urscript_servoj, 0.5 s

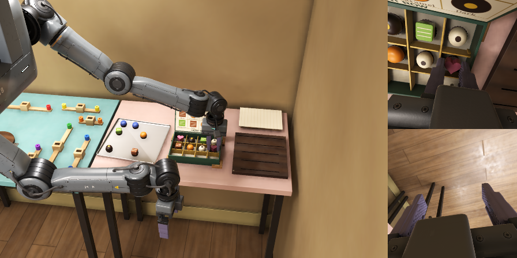R joints 29 -8 -12 66 -9 -96 23, 575 -96 81, 0 0 -100, 0 -100 0, 94. L joints 46 2 11 32 30 -76 57, 633 343 37, 0 0 -100, 99 10 0, 26. Torso joints 542. Base. Camera 844 -916 1131, -18 76 -62, 97 23 0
servoj([0.4998, -0.1328, -0.2036, 1.1538, -0.1634, -1.6707, 0.4047]) # right
rq_move(0) # right
servoj([0.8052, 0.0333, 0.1984, 0.5635, 0.5201, -1.3317, 1.0026]) # left
rq_move(183) # left
set_torso([0.542])
set_base([0.000, 0.000, 0.0000])

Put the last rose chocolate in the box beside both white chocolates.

servoj([0.7896, 0.0314, 0.1844, 0.6083, 0.5440, -1.3636, 0.9855]) # left
rq_move(175) # left
